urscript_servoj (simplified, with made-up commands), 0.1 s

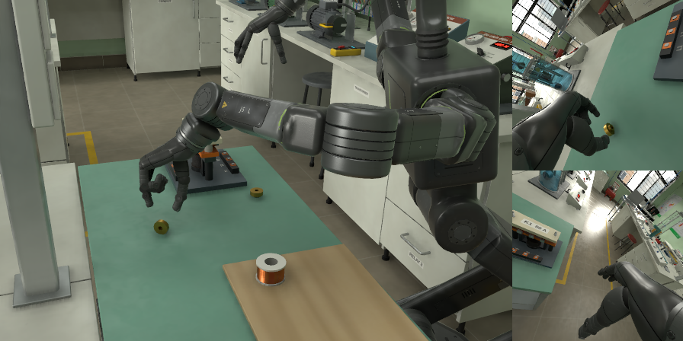R joints 13 124 23 126 105 -62 49, 414 -286 219, 0 0 -100, 100 0 0, 96, tips 15 -12 123, 21 106 124, 4 106 125, -13 107 122, -28 104 102. L joints 118 47 -108 100 68 -61 42, 603 227 61, 5 20 -98, -96 26 0, 24, tips 16 -20 124, 15 -74 125, 6 -44 74, -10 -40 66, -22 -39 59. Torso joints 171. Base. Camera 436 1139 556, -1 -91 -42, -100 0 2
right: servoj([0.2233, 2.1644, 0.4048, 2.1929, 1.8320, -1.0768, 0.8509])
right: rq_move(0)
right: set_thumb([0.015, -0.012, 0.123])
right: set_index([0.021, 0.106, 0.124])
right: set_middle([0.004, 0.106, 0.125])
right: set_ring([-0.013, 0.107, 0.122])
right: set_little([-0.028, 0.104, 0.102])
left: servoj([2.0621, 0.8258, -1.8779, 1.7520, 1.1839, -1.0695, 0.7306])
left: rq_move(190)
left: set_thumb([0.016, -0.020, 0.124])
left: set_index([0.015, -0.074, 0.125])
left: set_middle([0.006, -0.044, 0.074])
left: set_ring([-0.010, -0.040, 0.066])
left: set_little([-0.022, -0.039, 0.059])
set_torso([0.171])
set_base([0.000, 0.000, 0.0000])

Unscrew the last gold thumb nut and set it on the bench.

left: servoj([2.0313, 0.8873, -1.8273, 1.7044, 1.3214, -0.9901, 0.6430])
left: rq_move(191)
left: set_thumb([0.015, -0.020, 0.124])
left: set_ring([-0.010, -0.041, 0.065])
left: set_little([-0.022, -0.040, 0.059])
set_base([0.000, 0.000, -0.0002])
